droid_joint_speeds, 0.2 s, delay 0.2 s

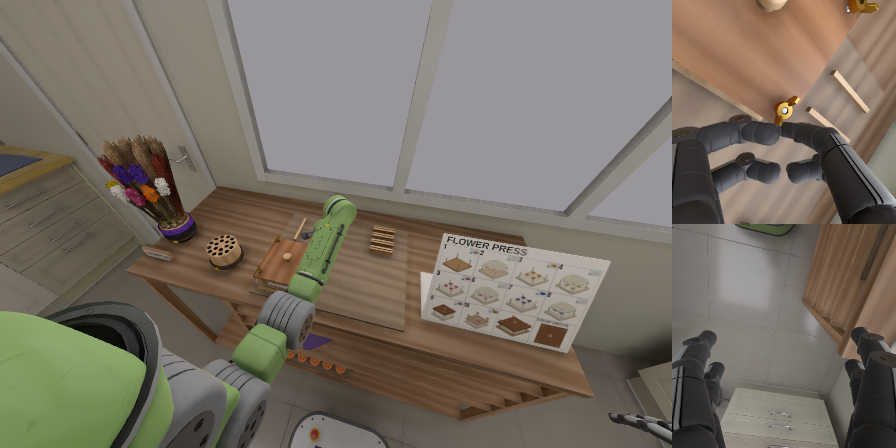R joints 67 -26 95 47 115 154 36, 237 -553 153, 0 0 -100, 98 22 0, 126, tips 18 -74 147, 18 74 147, -18 74 147, -18 -74 147. L joints -8 12 50 46 18 -121 -98, 628 224 104, 20 37 -91, 75 54 39, 0, tips 0 1 146, 18 -11 108, -18 -11 108, -18 11 109. Torso joints 761. Base. Camera 113 19 752, 69 18 -70, 25 -97 0

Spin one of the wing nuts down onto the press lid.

[0.00, 0.00, 0.00, 0.00, 0.00, 0.00, 0.00, 0.00, 0.000, 0.000, 0.000, 0.000, 0.000, 0.000, 0.000, 0.000, 0.000, 0.000, 0.000, 0.000, 0.03, -0.23, 0.13, 0.16, 0.05, -0.07, -0.01, 1.00, -0.002, 0.001, 0.005, 0.000, 0.000, 0.000, 0.000, 0.000, 0.000, 0.000, 0.000, 0.000, 0.000, 0.000, 0.000, 0.00]
